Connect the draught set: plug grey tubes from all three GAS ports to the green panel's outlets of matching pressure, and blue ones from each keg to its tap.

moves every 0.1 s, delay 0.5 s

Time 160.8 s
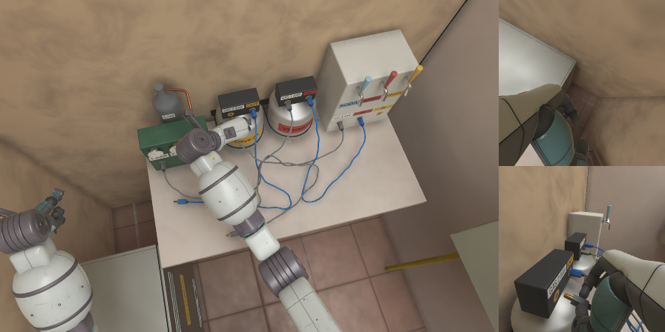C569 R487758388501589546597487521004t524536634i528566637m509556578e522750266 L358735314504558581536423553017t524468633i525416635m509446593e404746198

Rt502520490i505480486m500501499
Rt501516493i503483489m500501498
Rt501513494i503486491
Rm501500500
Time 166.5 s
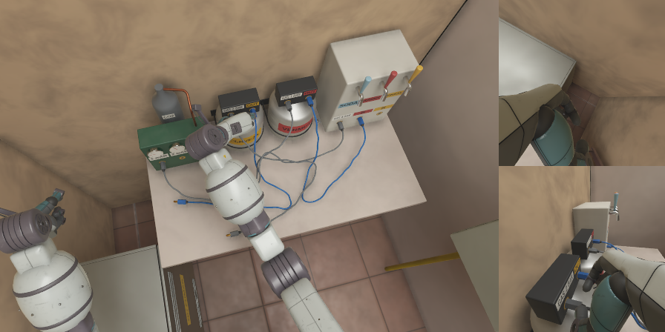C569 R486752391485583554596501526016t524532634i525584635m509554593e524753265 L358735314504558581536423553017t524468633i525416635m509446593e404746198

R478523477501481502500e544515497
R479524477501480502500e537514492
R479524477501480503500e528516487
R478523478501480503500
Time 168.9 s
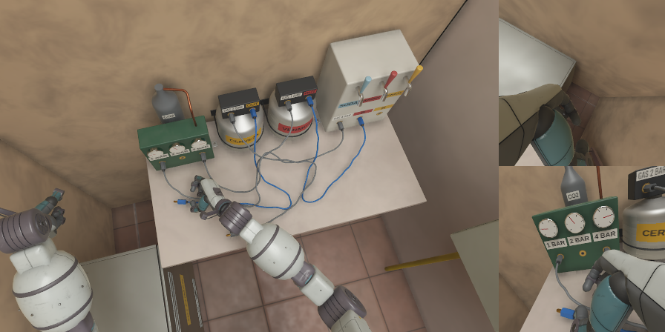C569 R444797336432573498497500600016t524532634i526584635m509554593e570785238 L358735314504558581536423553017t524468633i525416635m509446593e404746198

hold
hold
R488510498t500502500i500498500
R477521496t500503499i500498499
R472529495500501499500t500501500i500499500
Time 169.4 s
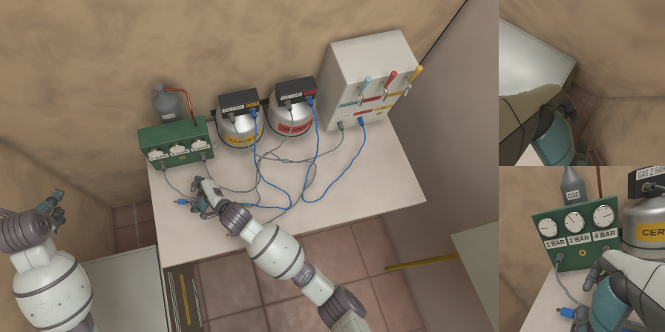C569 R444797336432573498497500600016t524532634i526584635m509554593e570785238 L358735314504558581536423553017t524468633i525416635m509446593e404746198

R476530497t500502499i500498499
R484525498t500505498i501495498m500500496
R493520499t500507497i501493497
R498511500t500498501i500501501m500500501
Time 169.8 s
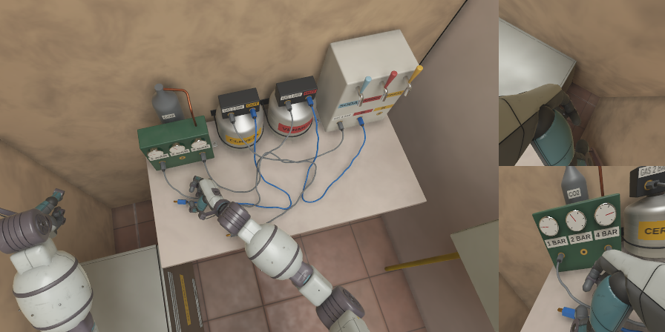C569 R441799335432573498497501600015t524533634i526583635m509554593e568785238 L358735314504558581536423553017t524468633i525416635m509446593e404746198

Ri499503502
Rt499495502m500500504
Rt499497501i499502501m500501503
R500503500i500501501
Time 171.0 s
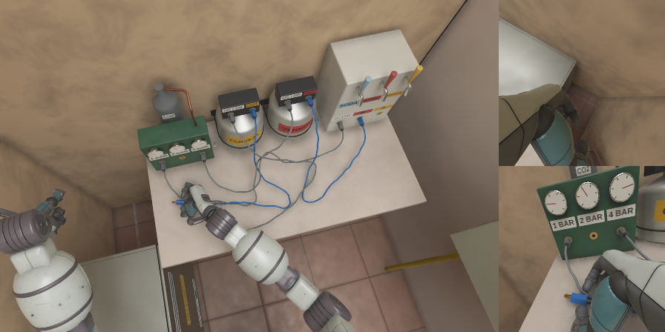C569 R433810334432574499499500600016t524533633i526584636m509555594e558787235 L358735314504558581536423553017t524468633i525416635m509446593e404746198

Rm500500499
R500500500
hold
R495502499
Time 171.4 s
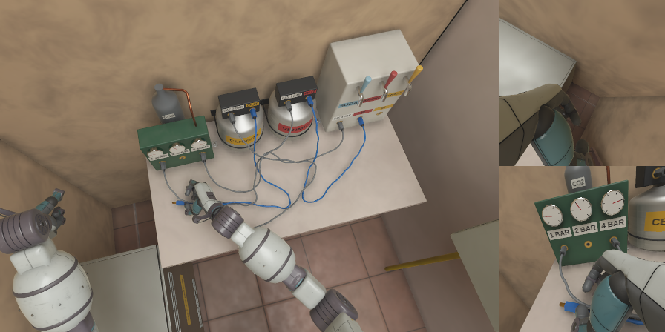C569 R439804335432574499499500600014t524534633i526583636m509555594e564786236 L358735314504558581536423553017t524468633i525416635m509446593e404746198

R485507498500498500500
R479512497500497500500
R482517498500497500500
R488518499500498500500
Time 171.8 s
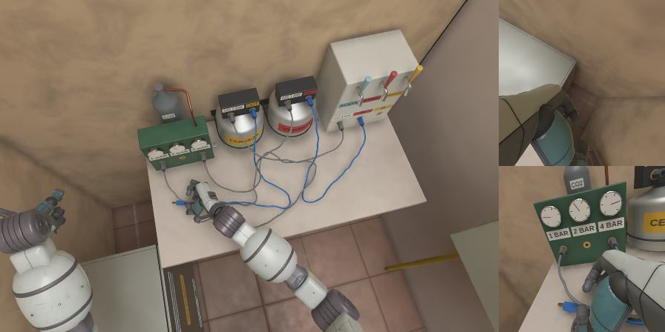C569 R439804334432574499498500600014t524534633i526583636m509555593e565786236 L358735314504558581536423553017t524468633i525416635m509446593e404746198

R494515500
R498510500
hold
Rm499500503
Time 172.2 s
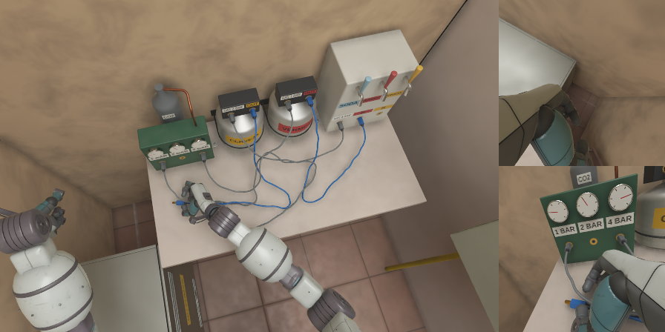C569 R434807334432574497496500600014t524534633i526583636m509555593e561786237 L358735314504558581536423553017t524468633i525416635m509446593e404746198

hold
Rm499500504
R501503502500499501500m500500505
R504499506500497501500 L500499501
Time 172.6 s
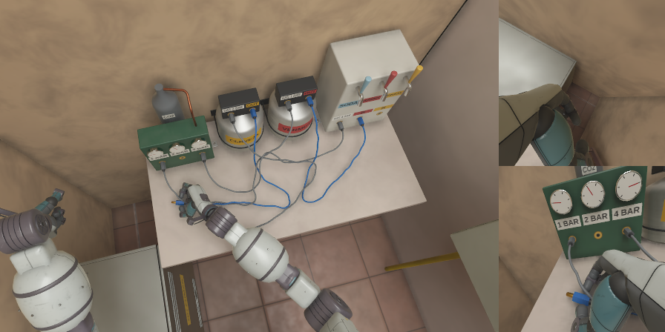C569 R431811334432573496494500600014t524534633i526583636m509554591e559785237 L358735314504558581536423553017t524468633i525416635m509446593e404746198

R505493507500497501500m500500505
R503485506
R497479499m500500499e501495507
R490480494
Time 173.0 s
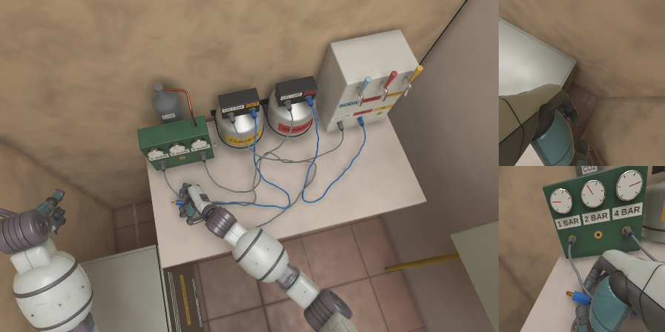C569 R431811334433574496494500600014t524534633i526583636m508554591e559786237 L358735314504558581536423553017t524468633i525416635m509446593e404746198

R485488490
R484499489m500500499
R487509492
R493515497i500499499
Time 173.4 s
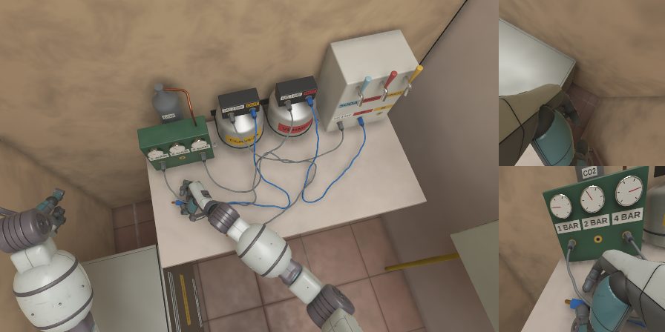C569 R432807336432573494491500600014t524534633i526583636m508554596e561784240 L358735315504558581536423553017t524468633i525416635m509446593e404746199

R498517500
R501514500
R503510498500498500500
R505507493500495500500
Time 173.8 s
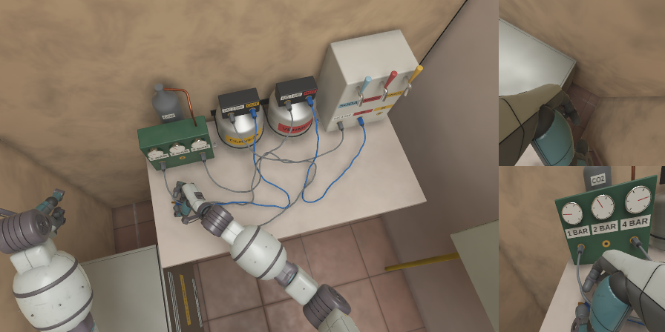C569 R427803332432573494491500600014t524534633i526583636m508554594e558784240 L358735314504558581536423553017t524468633i525416635m509446593e404746198

R508507491499493500500
R510507490499493500500
R511507491499494500500i500499500
R510507492499494500500
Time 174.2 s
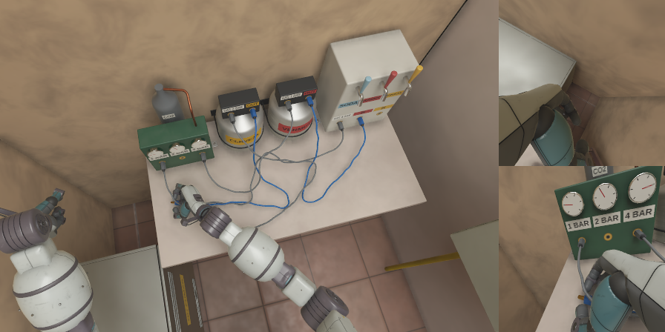C569 R426808332432573494491500600013t524534633i526582635m508554592e556784238 L358735314504558581536423553017t524468633i525416635m509446593e404746198

R507508495
R504512500498498501500m500501503
R503513502i500498499
R503513501i500498499
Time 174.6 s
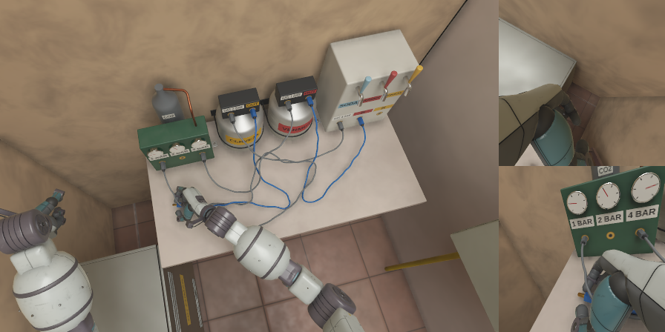C569 R429809328433574488482499598014t524534633i526583635m508554591e562783240 L358735314504558581536423553017t524468633i525416635m509446593e404746198

Rm501500504
R502513500i500498499m501500505
hold
hold
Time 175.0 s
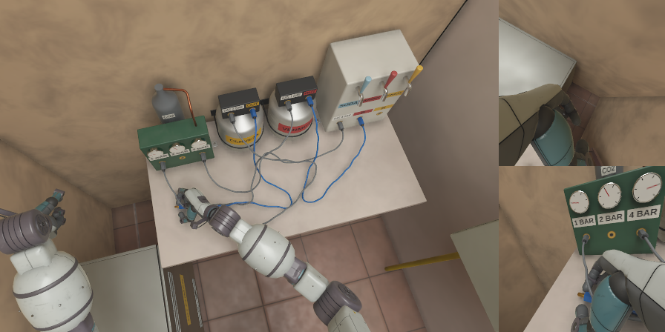C569 R431809327434574485477499597014t524534633i526583636m508554591e566782242 L358735314504558581536423553017t524468633i525416635m509446593e404746198

Ri500498499m499501506
hold
R502508500t500497500i499502499
R501499500t500493500i499506499m499501507
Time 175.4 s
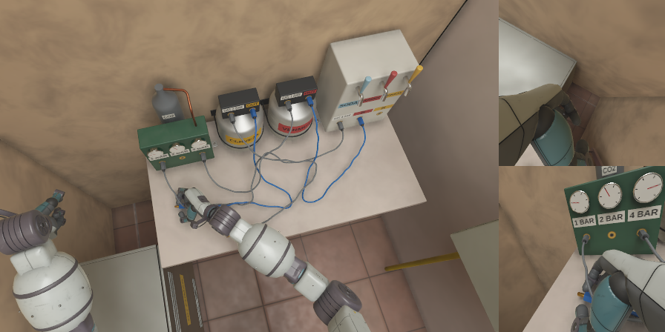C569 R431809328435574485477499597014t524534633i526582635m509554591e566782243 L358735314504558581536423553017t524468633i525416635m509446593e404746198

R499490502t500489502i498510499
R497484506t499489506i497514505
R497481511t497489511i496512510
R500488516500500501500t497490514i497510515m501500497e499489514
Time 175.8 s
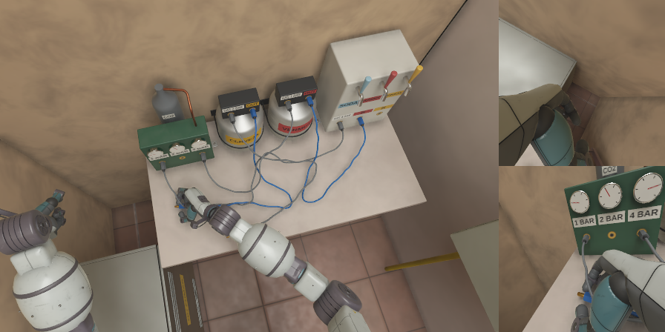C569 R431809327435574485477499597014t524534633i526583635m509554591e566782243 L358735314504558581536423553017t524468633i525416635m509446593e404746198

R503495521t499493512i499501511m501500496
R504499524i500500507m500500496
R504501522i500500503
R504503518
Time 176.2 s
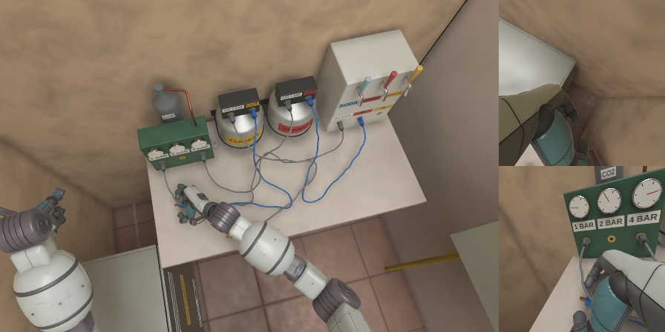C569 R430804329434574484477500597032t523523637i524596638m508555598e566782244 L358734315504558582536423553017t524468633i525416635m509446593e404746199

R505503513
R506501508t500498500
R507499504
R508496502
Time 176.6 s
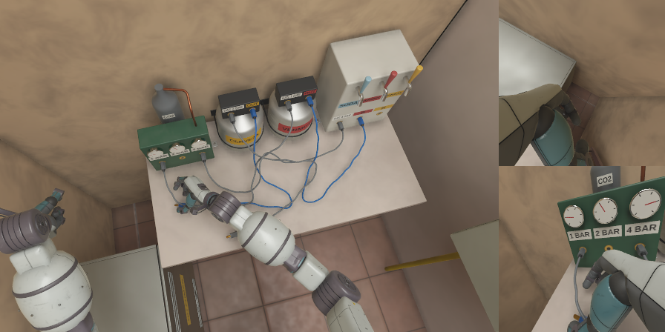C569 R431801338434573484477500597044t522514651i522601652m508555594e565777250 L358734314504558582536423553017t524468633i525416635m509446593e404746199

R510492500
R511488497
R512486493
R511486489
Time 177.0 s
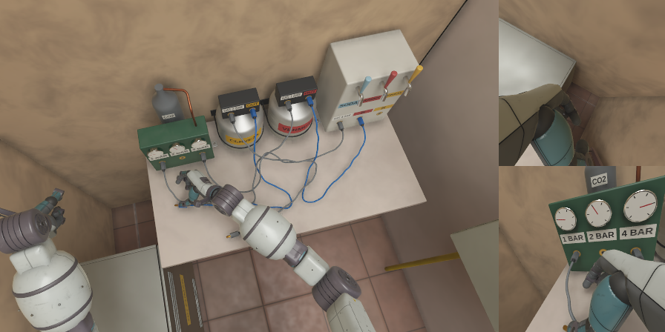C569 R433801343434573484477500597045t522513652i521603653m508555593e565775253 L358734314504558582536423553017t524468633i525416635m509446593e404746199

R509490490
R505497494
hold
hold
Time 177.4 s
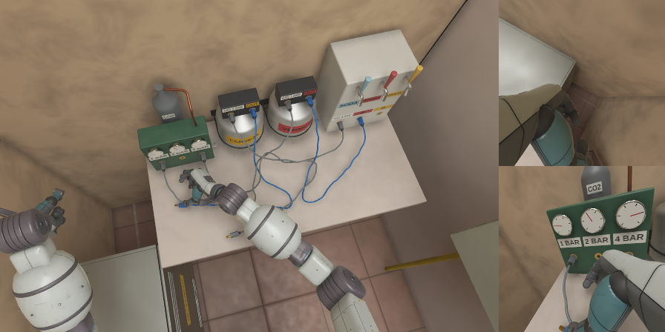C569 R437797342434573485477500597046t522512652i521603653m508555593e568775253 L358735314504558581536423553017t524468633i525416635m509446593e404746199

hold
hold
hold
R501501499
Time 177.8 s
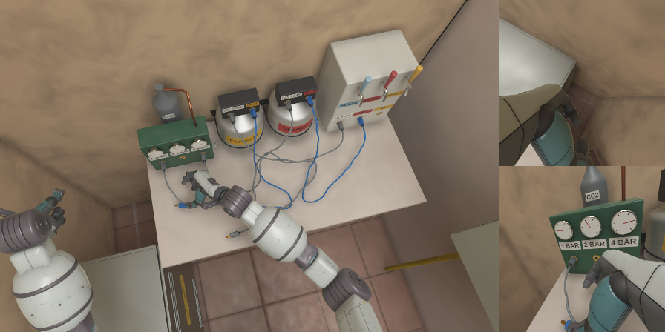C569 R440793339434573485477500597046t522512652i521603653m508555593e573775252 L358735314504558581536423553017t524468633i525416635m509446593e404746198

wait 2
R500501500
hold
R499501499
R494502490
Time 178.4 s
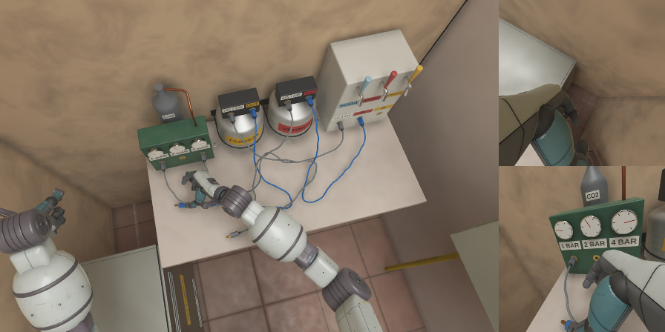C569 R440794339434573484477500597046t522512652i521603653m508555593e573775252 L358735314504558581536423553017t524468633i525416635m509446593e404746198

R487504480500501500500
R480509469500502500500
R477513465500502500500
R481518471500502500500
R489521482e494509486
R497521493
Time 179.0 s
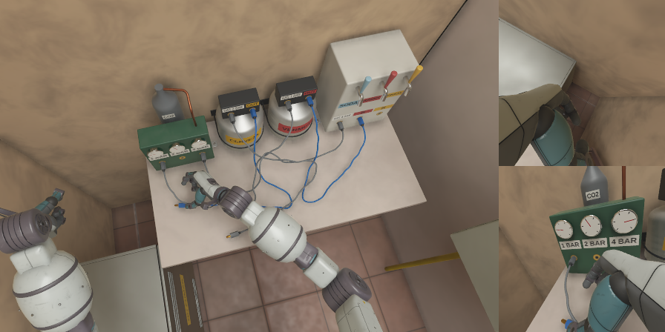C569 R440794338434573484477500597046t522512652i521603653m508555593e572776251 L358735314504558581536423553017t524468633i525416635m509446593e404746198

R501519499
R503514502
R504511503
R506506505500502500500
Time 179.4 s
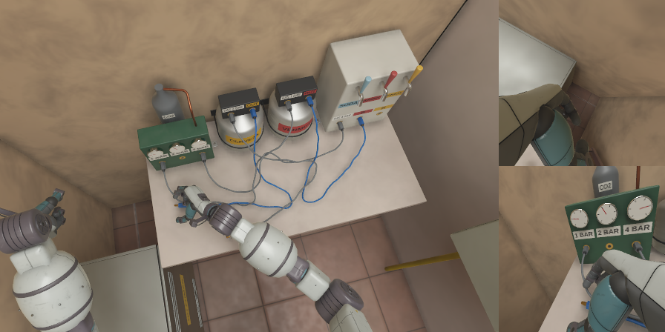C569 R431799325433573486480500598046t522512652i521603653m508555593e567782242 L358735314504558581536423553017t524468633i525416635m509446593e404746198

R508502506500504500500
R510502507500505500500t496501500
R511501507500505500500i500501500
R511501507500505499500t495501500
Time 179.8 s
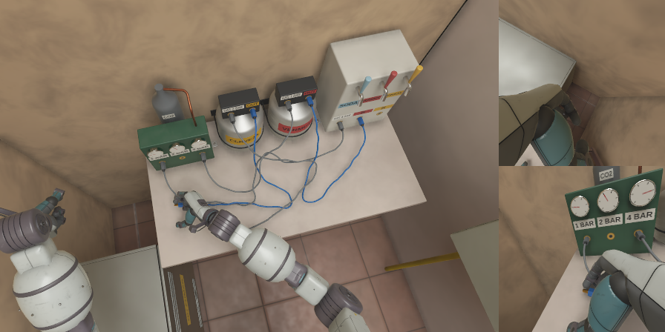C569 R431806324433573486480500598046t522512652i521603653m508555593e567784240 L358735314504558581536423553017t524468633i525416635m509446593e404746198

R510502506500505499500
R507502504t495501500
R503502502t495502500
hold
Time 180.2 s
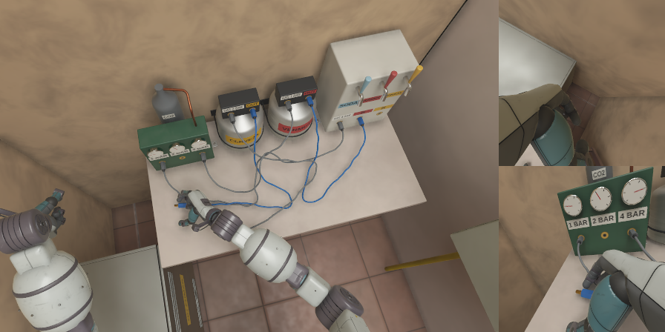C569 R434807326432573489484500599047t523512652i522603653m508555593e568784239 L358735314504558581536423553017t524468633i525416635m509446593e404746198

Rt494502500
Rt498501500i500498498
R499504502t500504495i501495492
R498505502t502509487i502492487
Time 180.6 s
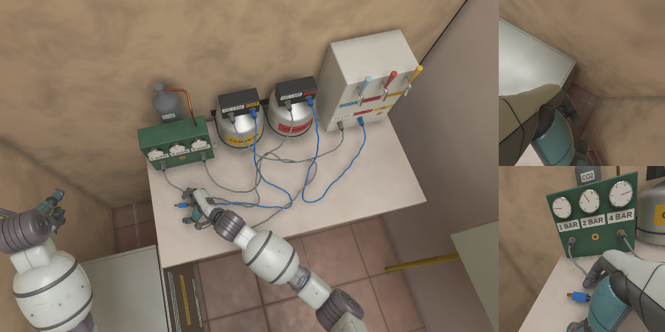C569 R437807328432573493490500599047t522512652i522603653m508555593e568786236 L358735314504558581536423553017t524468633i525416635m509446593e404746198

R496506503t502512482i503491485
R495506503t501509486i502491490
R496505502t500508492i501491495
R496505501t500504498i500497499
R497505502t500502499i500497499
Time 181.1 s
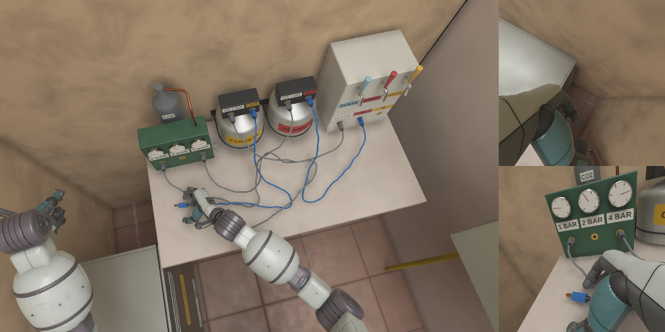C569 R437808329432573493490501600043t523514650i522599648m508555593e568786237 L358735314504558581536423553017t524468633i525416635m509446593e404746198

R497505502t500504500i500497500
R498505501t500499499i500495499
R498505501t501506498i502489497m500500497
Rt500501500i500499500m500500501
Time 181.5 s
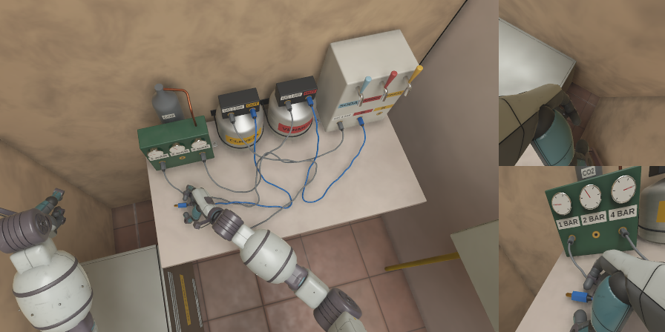C569 R436810330432573493490500600024t524527634i525588635m508555593e567786237 L358735314504558581536423553017t524468633i525416635m509446593e404746198

R499506501t500501500i500498500m500500501
Rt500501501i499504501
R499505500
Ri499503501m501501502
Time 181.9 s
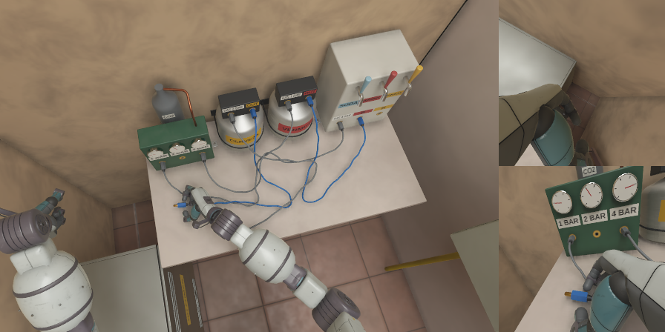C569 R435811331432573494490499600020t524529633i525584635m508554592e565785237 L358735314504558581536423553017t524468633i525416635m509446593e404746198

hold
Rm501501502
R498500500m500501502
R497496501
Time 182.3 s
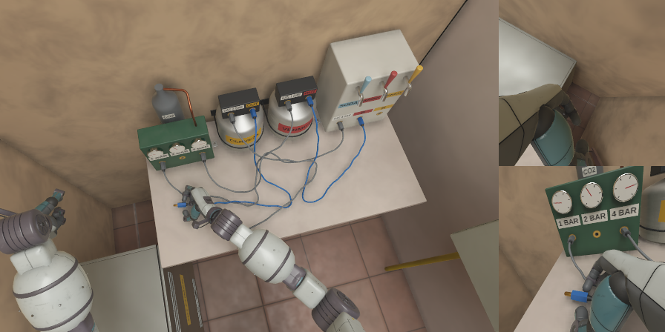C569 R435811331433574495490499600017t524531633i526583635m508554592e565785237 L358735314504558581536423553017t524468633i525416635m509446593e404746198

R495496502498498501500m500501502
R494499503499496501500
R496504502i500499500
R499508500m500500499e502498504
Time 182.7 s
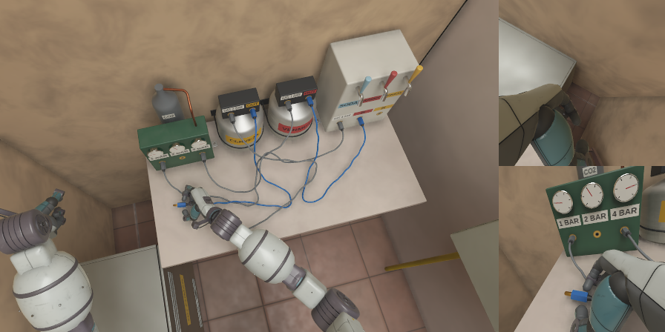C569 R434811331433574495490498600017t524532633i525585635m509554592e565785237 L358735314504558581536423553017t524468633i525416635m509446593e404746198

R500507499
hold
hold
R499501500500500493500m500499499
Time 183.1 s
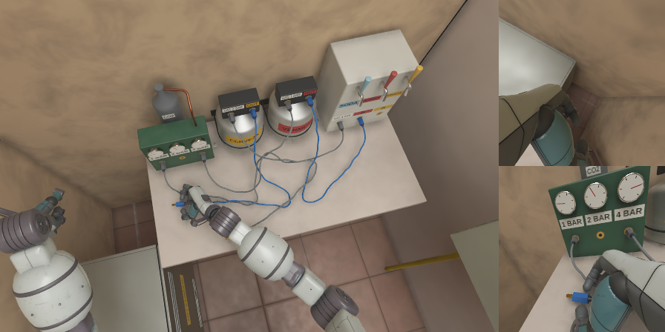C569 R433810332433573492487500599017t524532633i525585636m509555594e564784239 L358735314504558581536423553017t524468633i525416635m509446593e404746199

R499497501500500487500
R499495502501500483500
R499494502502500484500
R498497501501500488500i500500499
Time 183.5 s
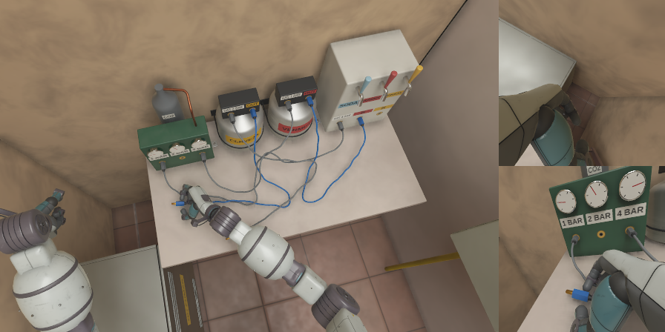C569 R433811332432573492487499599017t524532633i525584636m509555593e565784240 L358735314504558581536423553017t524468633i525416635m509446593e404746198

R497499501
R496500501500500499500
R495502500500500502500
R497504499499500507500
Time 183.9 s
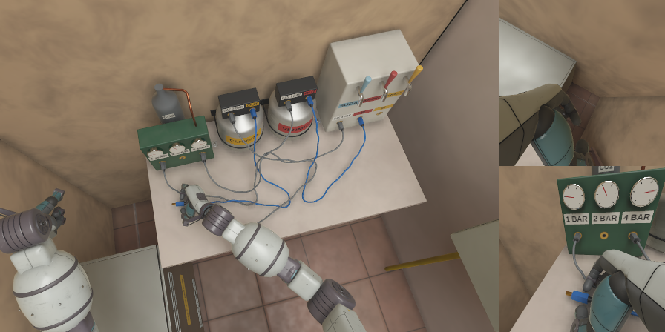C569 R433810332447584493487500599016t524533633i525584635m509554593e561782244 L358735314504558581536423553017t524468633i525416635m509446593e404746199

R499506499498500511500i500501501
R501507499498500514500
R501508499498500514500
R501506499499500509500m500500501
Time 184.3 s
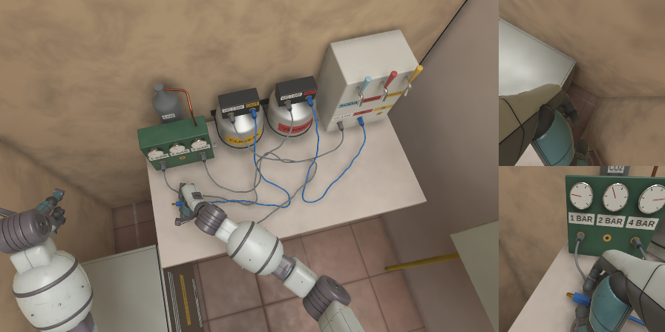C569 R432810333452588494487500599016t524533633i526584634m509554592e558779246 L358735314504558581536423553017t524468633i525416635m509446593e404746199

hold
hold
hold
Rt500502500i500498500
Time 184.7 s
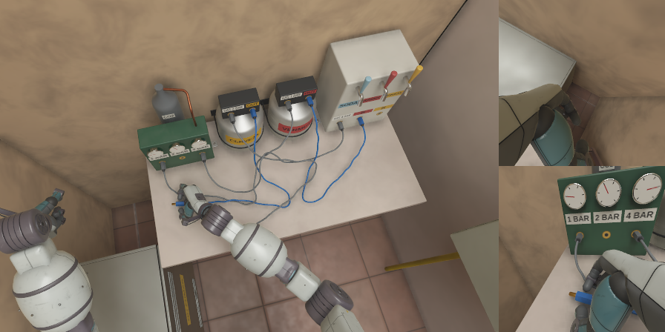C569 R431811332440579492487500599016t524533633i526584635m509554592e560782243 L358735314504558581536423553017t524468633i525416635m509446593e404746198

Rt500505500i500495500
hold
Ri501495500
Ri501495500
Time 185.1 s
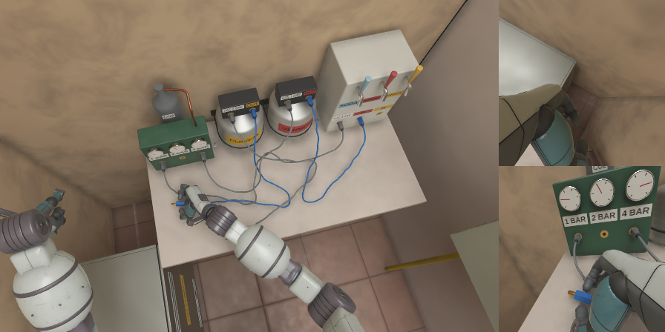C569 R431811332435576492487499599016t524533633i526584635m509554592e562783241 L358735314504558581536423553017t524468633i525416635m509446593e404746198

Ri501495500
R499505499499500501500t499501500i500495500
Rt500502500i500500499
Rt500503500i500500499
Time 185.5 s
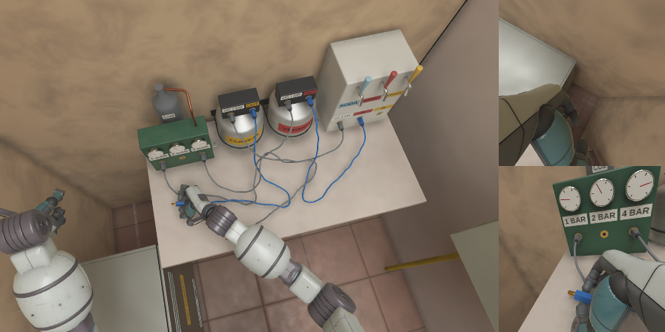C569 R431811332435576492487499599010t524537633i526581636m509554592e562783241 L358735314504558581536423553017t524468633i525416635m509446593e404746198

Rt500504500
hold
Rt500499500
Rt500502498i500496498m500500499
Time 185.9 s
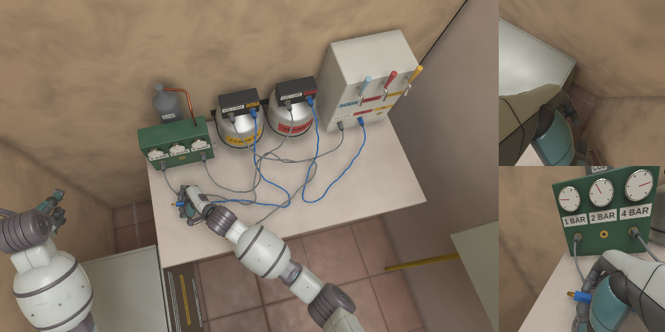C569 R431811332435575492487499599007t524538633i526578636m509554592e562783241 L358735314504558581536423553017t524468633i525416635m509446593e404746198

Rt501506497i501492497m500500496
R500502499t501509496i501490496
R501491498499501500500m500500496
R503478497499502500500m500500496e504498503
R509461496500504500500m500500496
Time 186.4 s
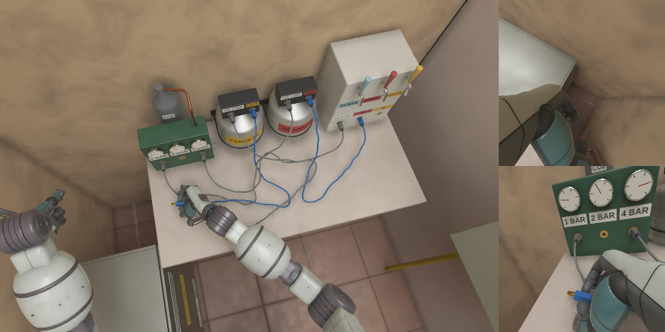C569 R431811332435575492487499599006t524540634i526579635m509554592e562783241 L358735314504558581536423553017t524468633i525416635m509446593e404746198

R517452496500506499500m500500496
R526454492500507499500t501508497i501492497m500500496
R533459490500507498500m500500496
R541468488500508498500i501491497m500500496e527504492
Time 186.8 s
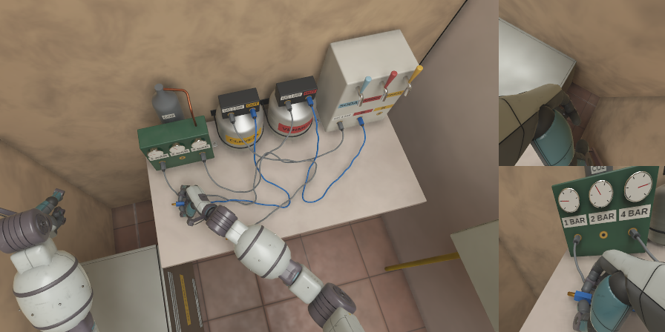C569 R431809332435576492488500599003t524542632i526576634m509554588e562784240 L358735314504558581536423553017t524468633i525416635m509446593e404746198

R543475488501507499500i502491496m500501497
R530487491500505499500
R512496496
hold
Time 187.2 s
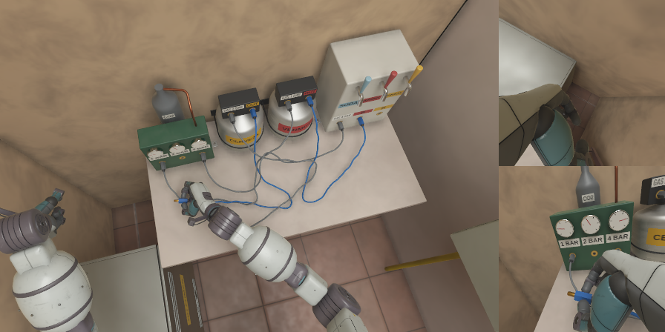C569 R439791329435576498496499600003t524542632i526577635m509554582e566784240 L358735314504558581536423553017t524468633i525416635m509446593e404746198

Rt501506498i500494498m500501499
R500501500t501503499i500496499
hold
hold
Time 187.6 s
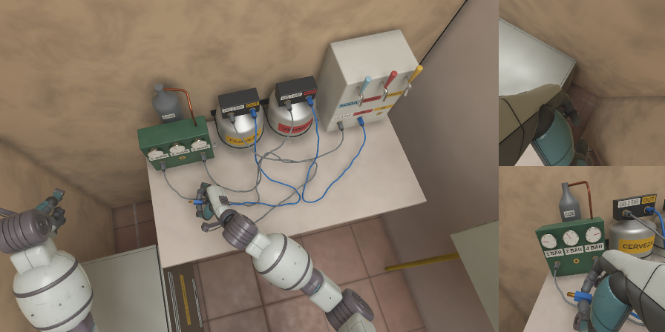C569 R453782325436577504505498600003t524542633i527576635m509555579e576785236 L358735314504558581536423553017t524468633i525416635m509446593e404746198

R501500500
hold
hold
hold
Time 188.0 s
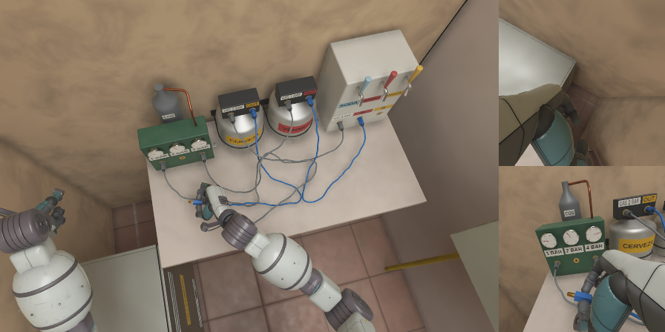C569 R452782326436577504505499600004t524542633i526577636m509556578e575785236 L358735314504558581536423553017t524468633i525416635m509446593e404746198

R501500500
R502493500t501507497i501493496m500499502
R504480501500502500500t502510496i502490495
R508466504501504499500m500500501
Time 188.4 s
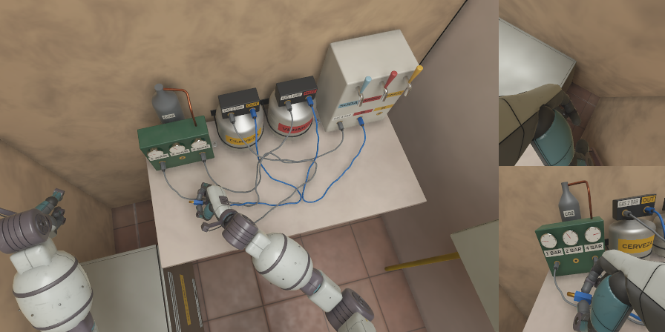C569 R453782325436577504505499600004t524542633i526577636m509556578e576785236 L358735314504558581536423553017t524468633i525416635m509446593e404746198

R514458505501506499500t502510496e496492514
R521456506500507499500t502511495i502489495e501491516
R528458508500507499500t502513494i502487494m500500499
R535463509500507498500t503516493i503485493
R540468510501508498500t503518491i503483491
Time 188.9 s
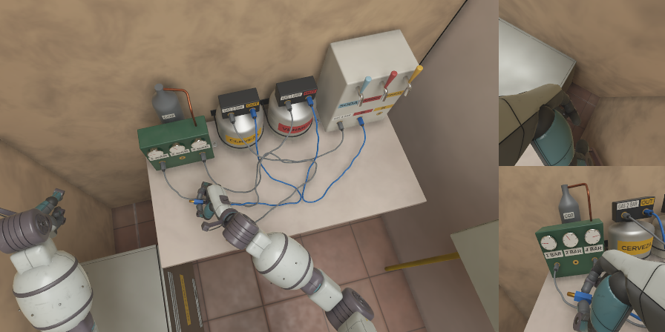C569 R454779326436577505506499600003t524542633i526576635m509555579e575785237 L358735314504558581536423553017t524468633i525416635m509446593e404746198

R544474510501508499500t503520490i503481490
R546479510500508499500t504521489i503479488e523493505
R548484510500508498500t504520490i504481489e526493504
R549487511501509498500e527494501
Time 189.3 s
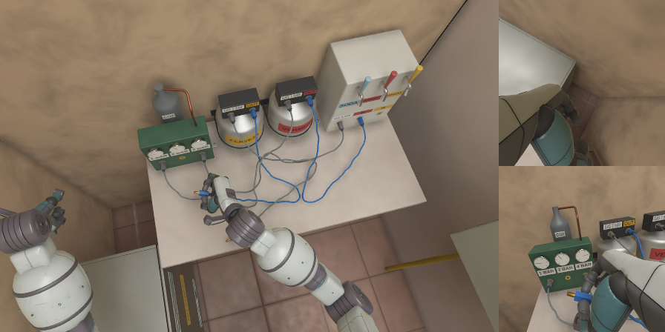C569 R462761329438578511515497599003t524543633i527576635m509556579e575782243 L358735314504558581536423553017t524468633i525416635m509446593e404746198

R550492511501509498500e527496497
R550493511501509498500t504518491i502483490e527496495
R550495511500509498500t504515493i502485492m500500501e527496494
R550499510500509499500t504513494i503488494e527497492
